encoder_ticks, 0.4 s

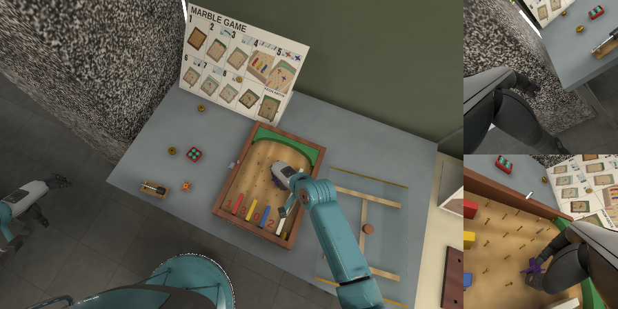R joints -7 47 -3 99 53 -46 -15, 405 -399 41, 2 -3 -100, 94 33 1, 8, tips 15 30 125, 16 61 126, 7 44 65. L joints 5 56 -28 131 29 -64 33, 371 241 127, 0 0 -100, -95 32 0, 96, tips 15 12 123, 21 -106 124, 4 -106 125. Torso joints 395. Base. Camera 183 -222 808, 39 -5 -92, -9 -100 1
1969,2588,2017,3171,2654,1521,1876,8,15,30,125,16,61,126,7,44,65,2109,2680,1733,3537,2379,1325,2422,96,15,12,123,21,-106,124,4,-106,125,395,0,0,2048

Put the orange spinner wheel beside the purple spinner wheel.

1977,2622,2017,3229,2685,1477,1878,18,15,24,125,16,69,126,7,44,72,2108,2680,1733,3536,2380,1326,2422,96,15,12,123,21,-106,124,4,-106,125,395,0,0,2048
